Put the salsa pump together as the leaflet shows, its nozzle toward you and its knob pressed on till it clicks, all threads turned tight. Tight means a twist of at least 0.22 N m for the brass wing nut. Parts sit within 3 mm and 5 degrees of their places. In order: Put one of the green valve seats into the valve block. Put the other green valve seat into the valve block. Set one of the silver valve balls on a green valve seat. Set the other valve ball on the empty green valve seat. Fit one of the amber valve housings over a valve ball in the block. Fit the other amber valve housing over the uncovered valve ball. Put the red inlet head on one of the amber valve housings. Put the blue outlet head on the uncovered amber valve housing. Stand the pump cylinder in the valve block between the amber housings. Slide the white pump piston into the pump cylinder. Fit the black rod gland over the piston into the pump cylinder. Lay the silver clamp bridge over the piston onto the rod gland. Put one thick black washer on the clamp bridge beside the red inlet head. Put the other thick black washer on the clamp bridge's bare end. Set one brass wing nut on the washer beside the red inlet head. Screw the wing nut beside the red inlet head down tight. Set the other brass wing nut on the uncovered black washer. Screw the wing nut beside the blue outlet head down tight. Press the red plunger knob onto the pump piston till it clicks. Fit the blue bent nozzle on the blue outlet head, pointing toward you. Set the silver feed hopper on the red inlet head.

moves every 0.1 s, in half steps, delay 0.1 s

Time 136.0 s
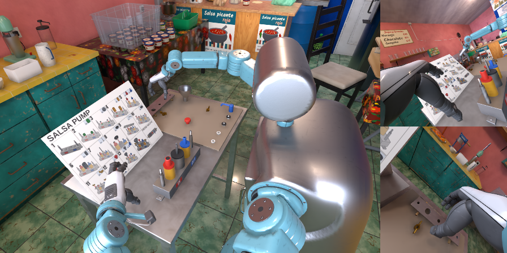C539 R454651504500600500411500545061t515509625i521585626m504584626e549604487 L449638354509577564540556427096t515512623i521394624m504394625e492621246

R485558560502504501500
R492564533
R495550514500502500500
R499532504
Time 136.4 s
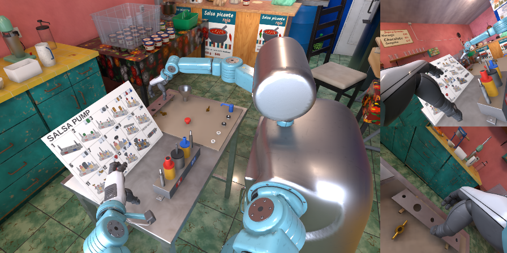C539 R451664516500600500412500547061t515509625i521585626m504584626e542612483 L449638354509577563540556427096t515512623i521394624m504394625e492620246

R500514500
R500506500
hold
hold
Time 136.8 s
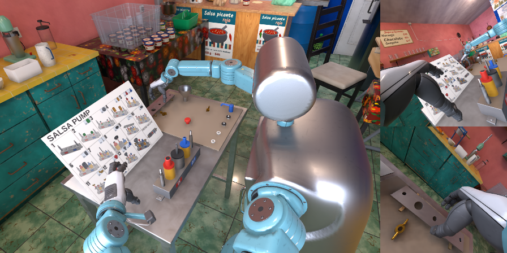C539 R451666516500600500412500547061t515509625i521585626m504584626e541613483 L449637354509577564540556427096t515512623i521394624m504394625e492620246

hold
R500510500
R500524500
R500534500
R500536500t500503500i500498500m500497500
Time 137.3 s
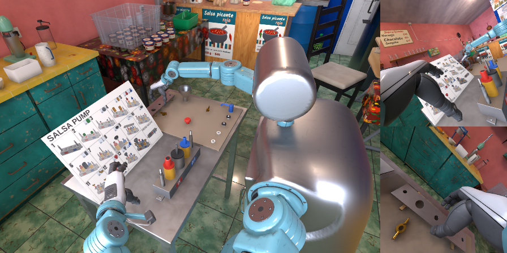C539 R451670516500600500412500547061t515509625i521585626m504584626e541615482 L449637354509577564540556427096t515512623i521394624m504394625e492620246

R500530500t500508500i500492500m500491500
R500520500t500512500i500489500m500488500
R500508500t500511500i500488500m500489500
Rt500505500i500495500m500500499
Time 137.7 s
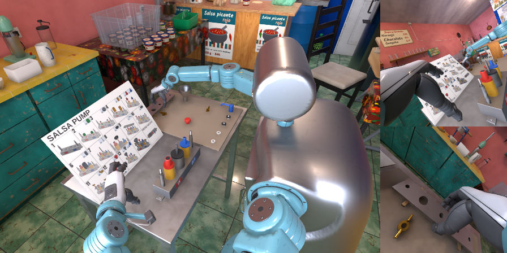C539 R451675516500600500412500547045t515516625i521576626m504576626e541617482 L449637354509577564540556427096t515512623i521394624m504394625e492620246

Rt500505499i500496499m500497499
R500502500t501518496i500489497m500493497
Rt502529492i499481495m500488497
Rt503533491i499480495m501488497
Rt503533491i499479495m501487497
hold
R500496500
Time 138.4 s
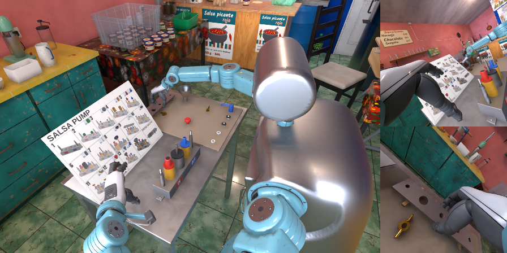C539 R451675516500600500412500547042t515517624i521574625m504574625e541617482 L449637354509577564540556427096t515512623i521394624m504394625e492620246

R500478500
R500452500
R502418494e513456509
R506396487e519446511
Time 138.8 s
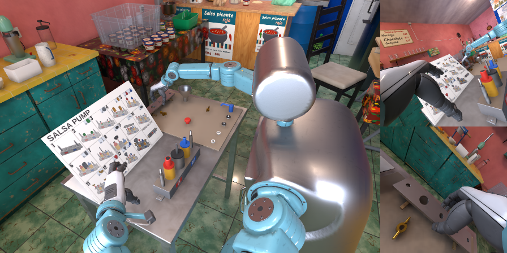C539 R452666515500600500412500547042t515517625i521574625m504574626e542612483 L449637355509577564540556427096t515512623i521394624m504394625e492621246

R514388476e527448514
R520394463e530450513
R529406447e539452514
R536420433
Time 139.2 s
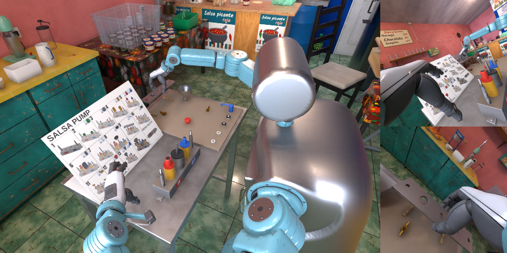C539 R456644508500600500412500547042t515517625i521574625m504574626e549601486 L449637354509577564540556427096t515512623i521394624m504394625e492620246

R544438418
R546454411
R551468404
R550474401
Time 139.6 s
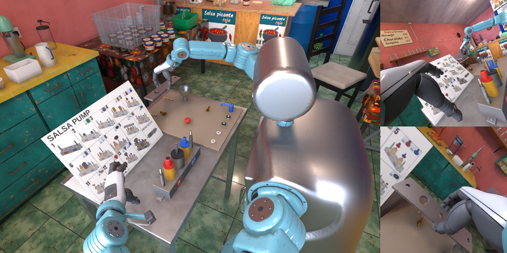C539 R466633490500600500412500547042t515517625i521574625m504574626e559597489 L449637354509577564540556427096t515512623i521394624m504394625e492620246

R547478399
R544480397e511480498 Le500502500
R538478395e499476494
R533478392e483474489
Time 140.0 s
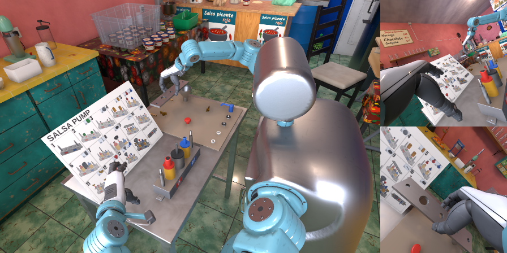C539 R474629471500600500412499547042t515517625i521574625m504574626e562595490 L449637354509577564540556427096t515512623i521394624m504394625e492621246

R527478390e469468481
R522480389
R516478388
R511478389
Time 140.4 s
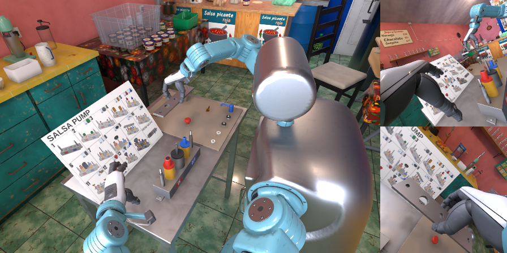C539 R480624445500600500412500547042t515517625i521574625m504574626e554587485 L449637354509577564540556427096t515512623i521394624m504394625e492621246

R505478387e436458452
R502480387e436454442
R502486387e435460436
R501494389e435466429
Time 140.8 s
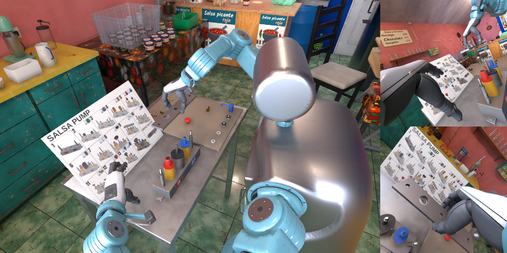C539 R481621421500600500412500547042t515517625i521574625m504574626e540578473 L449637354509577563540556427096t515512623i521394624m504394625e492621246

R500514393e435480429
R499538405e438494431
R499560434e452510453
R499568463
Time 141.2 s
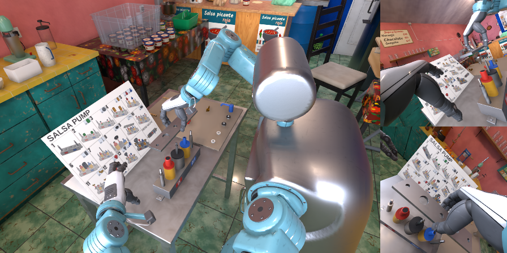C539 R481628402500600500412500547042t516517625i521574625m504574626e528576459 L449637354509577564540556427096t515512623i521394624m504394625e492621246

R500556486
R501534496
R503516499
hold
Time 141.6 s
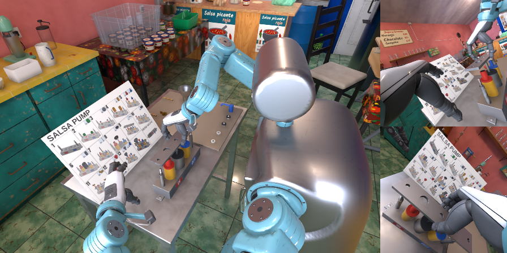C539 R482637400500600500412500547042t516517625i521574625m504574626e524580458 L449637354509577564540556427096t515512623i521394624m504394625e492621246

R499498502
hold
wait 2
R500500500501500498500
R498500499505498496500
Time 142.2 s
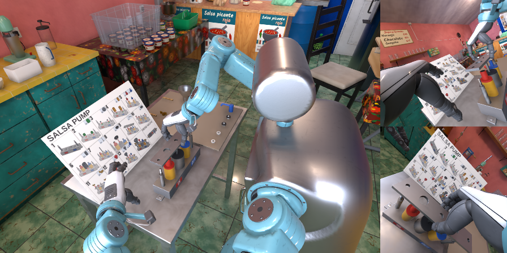C539 R481637400500600500412500547042t516517625i521574625m504574626e524580458 L449637354509577564540556427096t515512623i521394624m504394625e492621246

R498502499505498496500
Rt502534490m500488496
R500504500
R500508500
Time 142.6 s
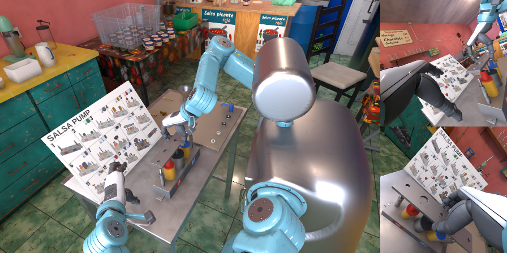C539 R481637400502600502412501547042t515517624i521574625m504574626e524580457 L449637354509577564540556427096t515512623i521394624m504394625e492621246

R500510500
R500510500
R500510500
R500510500
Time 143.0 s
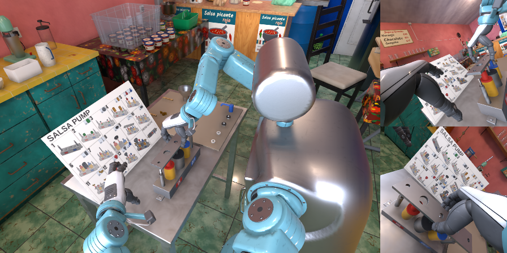C539 R481640400502600502412501547042t515517624i521574625m504574625e523581457 L449637354509577564540556427096t515512623i521394624m504394625e492621246

R500510500
R500510500
R500510500
R502510501
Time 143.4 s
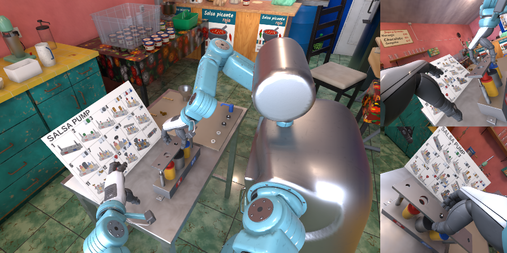C539 R481642400502600502412501547042t515517624i521574625m504574626e522583457 L449637354509577564540556427096t515512623i521394624m504394625e492621246

R502510501
R500508500
R500508500
R500510500
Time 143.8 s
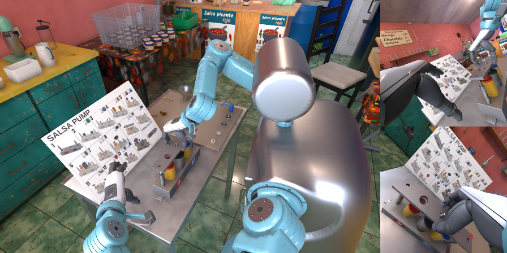C539 R481644400502600502412501547042t515517624i521574625m504574626e522584457 L449637354509577564540556427096t515512623i521394624m504394625e492621246

R500510500t502532491i500480495
R500510500
R500510500
R500510500
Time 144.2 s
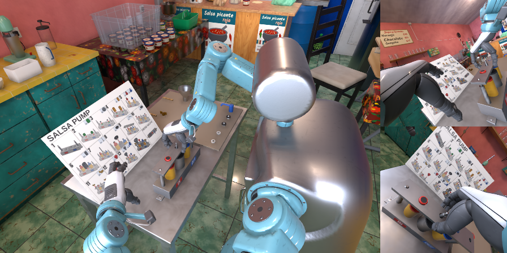C539 R481647400502600502412501547042t515517625i521574625m504574625e521585457 L449637354509577564540556427096t515512623i521394624m504394625e492621246

R500510500
R500510500e498500499
R500510500e499498497
R500510500
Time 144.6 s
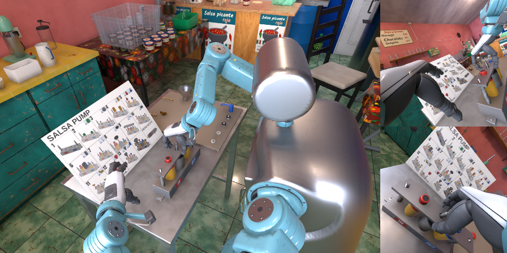C539 R481649400502600502412501547042t515517625i521574625m504574625e521586456 L449637354509577564540556427096t515512623i521394624m504394625e492621246

R500510500
R499510502t502533490m500488497
R500498500
hold
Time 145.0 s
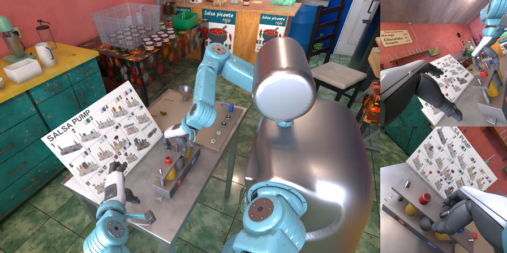C539 R481651400502600502412501547042t515517624i521574625m504574625e521586456 L449637354509577564540556427096t515512623i521394624m504394625e492621246

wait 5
R499502502
R499504502t502532491
R500508500
R500510500
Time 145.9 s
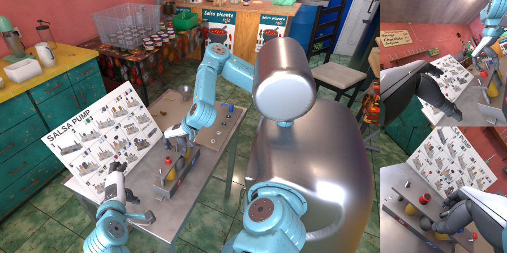C539 R481651400502600502412501547042t515517624i521574625m504574626e521587456 L449637354509577564540556427096t515512623i521394624m504394625e492621246

hold
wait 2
R500506500498500499500
R500504500
R502502501497500501500
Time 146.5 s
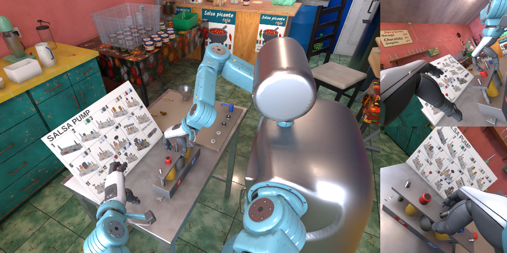C539 R481651400502600502412501547042t515517624i521574625m504574625e521587457 L449637354509577564540556427096t515512623i521394624m504394625e492621246

hold
hold
R502502501497500501500
hold
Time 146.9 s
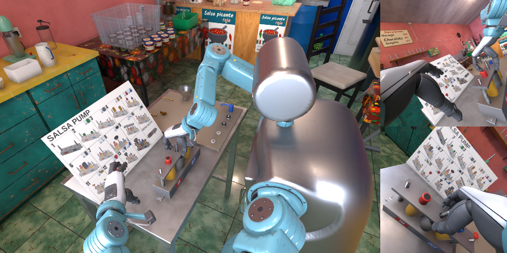C539 R481651400501600500412501547042t515517624i521574625m504574626e521587458 L449637354509577564540556427096t515512623i521394624m504394625e492621246

hold
R500502500
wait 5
R503502499
R504500498
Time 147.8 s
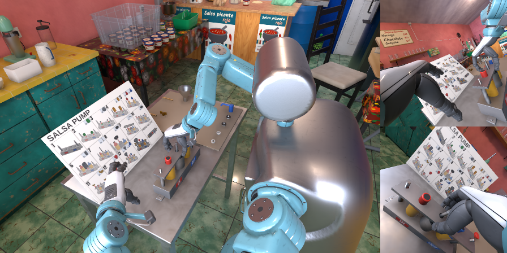C539 R482651400501600500412501547042t515517624i521574625m504574626e521587458 L449637354509577564540556427096t515512623i521394624m504394625e492621246

R502498497499502502500
R501498496
R499500494
R498500496
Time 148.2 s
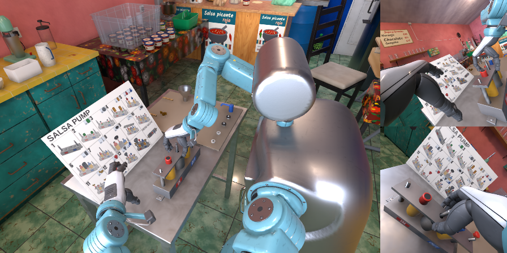C539 R481651399501600499412501548042t515517624i521574625m504575626e521587457 L449637355509577564540556427096t515512623i521394624m504394625e492621246

R496500499t502531491i499481495m501488496
R496500502500498500500
R497502505
R499502504500498500500
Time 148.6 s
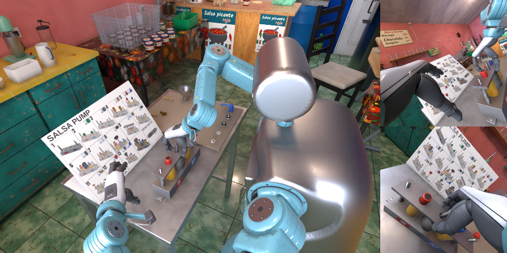C539 R481651400501600499412501547042t515517624i521574625m504574625e521588458 L449637354509577564540556427096t515512623i521394624m504394625e492621246

R502502504
R505500503t502534490i500480495
R504500501500502500500
R504500498
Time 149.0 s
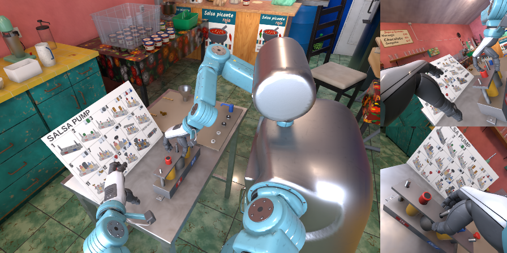C539 R482651400501600499412501547042t515517624i522574625m504574625e521588458 L449638354509577564540556427096t515512623i521394624m504394625e492621246

R499500497500500500500
R498502499500498500500
R497500501
Rt502533491m500488497
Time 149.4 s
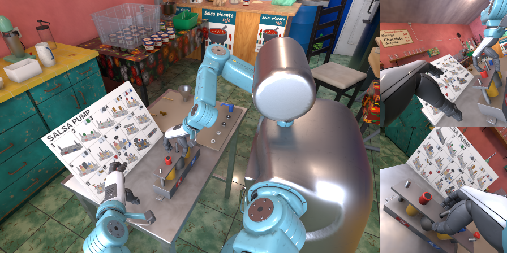C539 R481651400501600499412501547042t515517624i522574625m504574625e521588458 L449637354509577564540556427096t515512623i521394624m504394625e492621246

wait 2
R500500500t501519497i499489498m500493499
Rt500502500i500499500m500499500
Rt500499500i500501500m500501500
Rt500499500i500502500m500502500
Rt500499500i500502500m500502500
Rt500498500i500502500m500503500
Rt500494500i500506500m500506500
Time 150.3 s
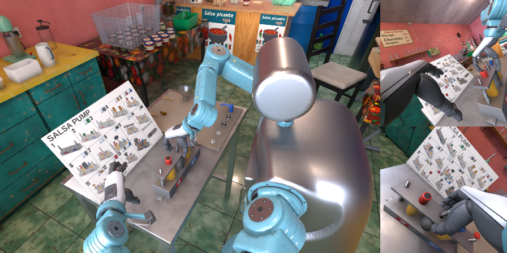C539 R481651400501600499412501547048t515514625i522577625m504577626e521588458 L449637354509577564540556427096t515512623i521394624m504394625e492621246

Rt500496500
Rt500498500i499504500
Rt500501500
R500490500
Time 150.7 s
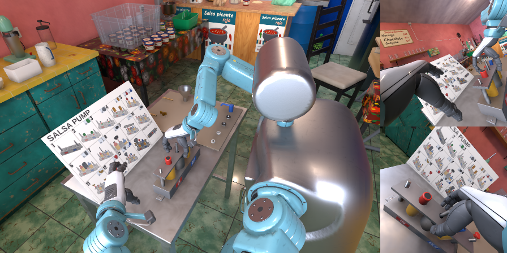C539 R481651400501600499412501547057t515510625i521582625m504582626e521588458 L449637354509577564540556427096t515512623i521394624m504394625e492621246

R500470500
R500444507500498500500
R504418519500496500500
R508416542500492500500t500505500i500495500m500494500
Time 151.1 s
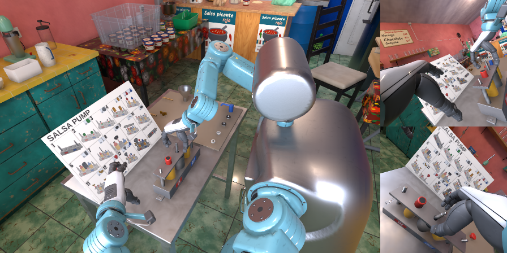C539 R482640402501600499411501546056t515511625i521582625m504582626e525583460 L449637354509577564540556427096t515512623i521394624m504394625e492621246

R515446573500488500500t500510500i500489500m500489500
R518482597500484500500t500503500i500498500m500499500e586512587
R522510607500482500500t500513498i500493499m500496499e596530590
R523522608500482500500t500502500i500496500m500496500
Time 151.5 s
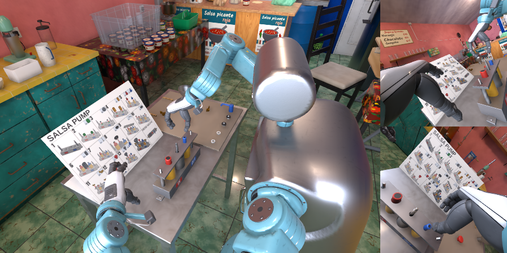C539 R485634420500600499407501536043t515518625i521576625m504577626e542585477 L449638355509577564540556427096t515512623i521394624m504394625e492621246

R524526606501482498500t500504500m500494500
R530528605503480499500t500502500i500498500m500498500
R537528602502480501500t501517496i500490498m500495498
R546528599500480500500t500501500i500498500m500498500
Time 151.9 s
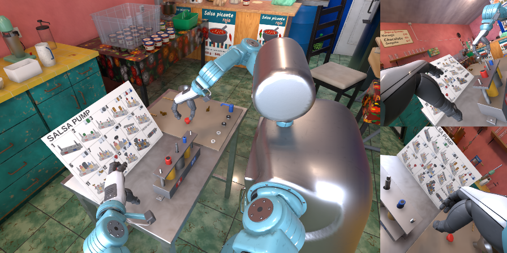C539 R491640442500600500402500522029t516526624i521569625m504571625e566596491 L449637354509577564540556427096t515512623i521394624m504394625e492621246

R555528593500480500500i500501500m500499500
R564528587500480500500i500505501
R573528581500480500500m500501500
R583528574503480499500
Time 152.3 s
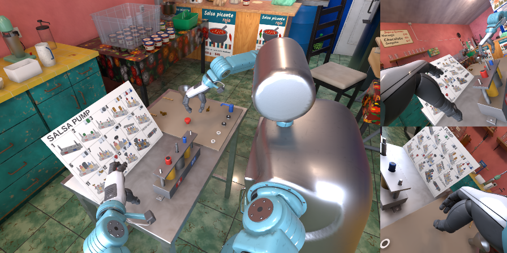C539 R505646461500600499400500507031t515524624i521570625m504570625e594607493 L449637354509577564540556427096t515512623i521394624m504394625e492621246

R589528565503480499500
R591526558500480500500
R595526555500482500500e605540448 Le500498500
R596528554501482498500e593542442
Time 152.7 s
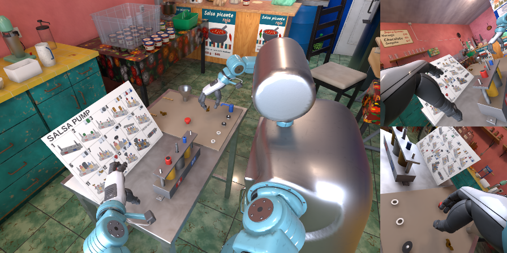C539 R524652474500600500400500493032t515524624i521570625m504570625e619615484 L449637354509577564540556427096t515512623i521394624m504394625e492621246

R593532552501482498500e581538442
R585540546501482498500
R566550535501486498500
R542550524501492498500
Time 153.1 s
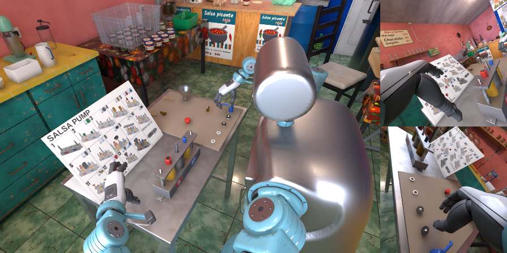C539 R541660484500600500402500481032t515524624i521570625m504570625e633621473 L449637354509577564540556427096t515512623i521394624m504394625e492621246

R519542511
R506526502
R500510500
R500502500
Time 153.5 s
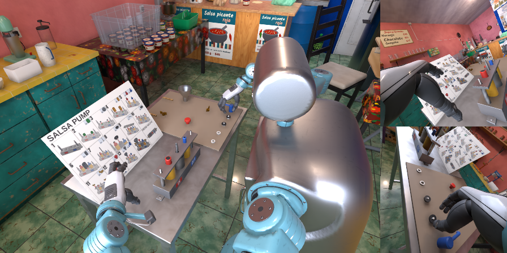C539 R544666485500600500402500480032t515524624i521570625m504570625e635621471 L449637354509577564540556427096t515512623i521394624m504394625e492620246

hold
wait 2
R500512500
R500526500
R500534500e503506499
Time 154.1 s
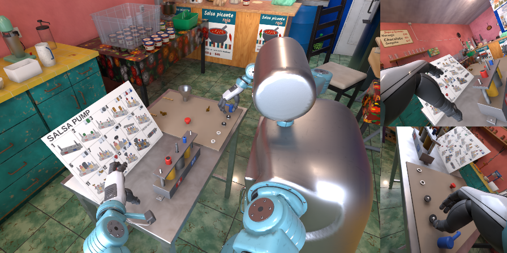C539 R544668485500600500402500480032t515524624i521570625m504570625e635621471 L449637354509577564540556427096t515512623i521394624m504394625e492620246

R500536500t500503500i500497500m500497500e500508500
R500530500t500506500i500495500m500495500
R500520500i500495500m500495500
Rt500505500i500495500m500495500
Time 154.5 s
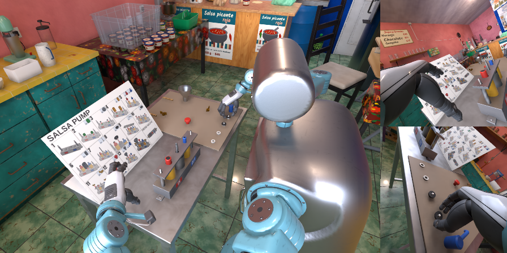C539 R544675485500600500402500480025t515527624i521567625m504567625e635622471 L449637354509577564540556427096t515512623i521394624m504394625e491621246

R500502500t500504500i500495500m500495500
Rt500499500i500499500m500495500
Rm500495500
Rm500495500
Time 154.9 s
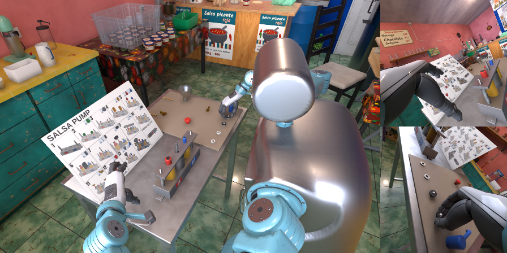C539 R544675485500600500402500480020t515528625i521564626m504561625e635622471 L449637354509577564540556427096t515512623i521394624m504394625e491621246

Rt500504499i500497499m500500499
Rt500507499i500496499
hold
R500496500t500505499m500499500
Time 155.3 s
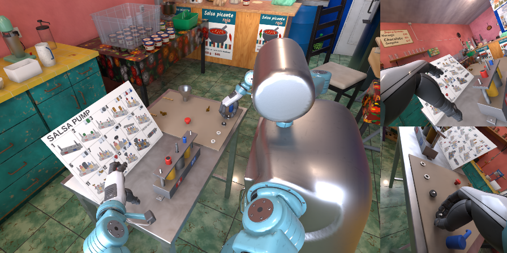C539 R544675485500600500402500480018t515529624i521563625m504561625e635622471 L449637354509577564540556427096t515512623i521394624m504394625e491621246

R500480500
R498456499
R493428493
R486406485e488498514
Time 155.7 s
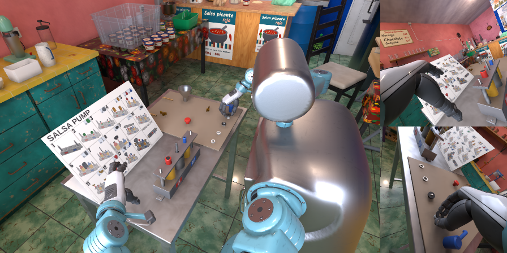C539 R544669485500600500402500480018t515529624i521564625m504561625e635621471 L449637354509577564540556427096t515512623i521394624m504394625e491621246

R473402472e475496526
R459412460
R445430446t501505499i500496499
R435444436t501504499
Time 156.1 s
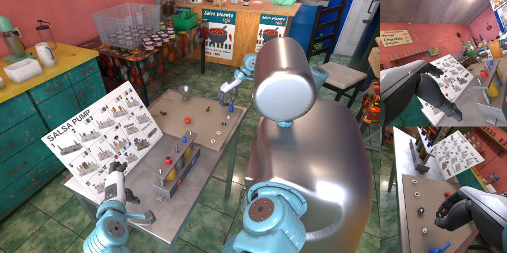C539 R537649478500600501402500480018t515529624i521564625m504561625e627618478 L449637354509577564540556427096t515512623i521394624m504394625e492621246

R428458432
R426470428
R424478424
R424482424
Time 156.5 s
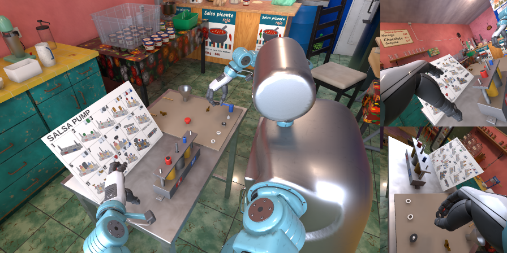C539 R522641463501600501402501480018t515529624i521563625m504561625e609610489 L449637354509577563540556427096t515512623i521394624m504394625e492621246

R425482422
R426482420e387456520 Le500498500
R430482418
R434480416
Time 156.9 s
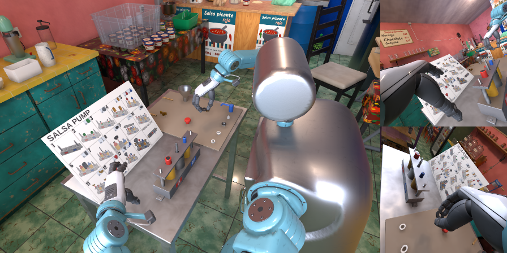C539 R506637446501600501402501480018t515529624i521563625m504561625e584601493 L449637354509577563540556427096t515512623i521394624m504394625e492620246

R438482414
R440482411
R444482408499498502500e393456466
R445480407e398452454
